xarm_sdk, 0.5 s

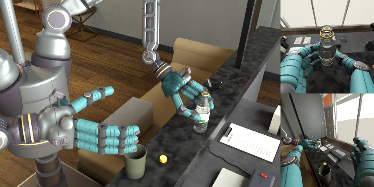R 626 -111 344, 56 82 -7, 82 -57 -12, 202, tips 0 -119 232, 37 116 235, 0 116 235, -37 116 235. L 728 365 103, 84 -6 -55, -8 -100 0, 55, tips 0 42 231, 37 -36 234, 0 -42 234, -37 -37 234. Camera 1086 -665 874, -47 70 -54, 83 56 0
right.set_servo_cartesian([625.9, -111.0, 343.6, -120.5, -82.2, -4.0])
right.set_gripper_position(850)
right.move_thumb(0.0, -119.0, 232.1)
right.move_index(36.8, 116.4, 234.7)
right.move_middle(0.0, 116.4, 234.7)
right.move_ring(-36.8, 116.4, 234.7)
left.set_servo_cartesian([728.2, 364.8, 102.9, -179.6, -57.0, -4.9])
left.set_gripper_position(234)
left.move_thumb(0.0, 41.9, 231.1)
left.move_index(36.8, -35.9, 234.4)
left.move_middle(0.0, -41.9, 234.1)
left.move_ring(-36.8, -37.3, 234.2)

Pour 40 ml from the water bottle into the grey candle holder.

right.set_servo_cartesian([625.2, -111.7, 343.9, -120.4, -82.2, -4.1])
right.move_index(36.8, 116.3, 234.7)
right.move_middle(0.0, 116.3, 234.7)
right.move_ring(-36.8, 116.3, 234.7)
left.set_servo_cartesian([713.6, 312.2, 134.7, -168.6, -54.9, -20.9])
left.set_gripper_position(171)
left.move_thumb(0.0, 17.1, 223.2)
left.move_index(36.9, -20.5, 230.4)
left.move_middle(0.0, -28.3, 231.2)
left.move_ring(-36.9, -22.7, 230.4)
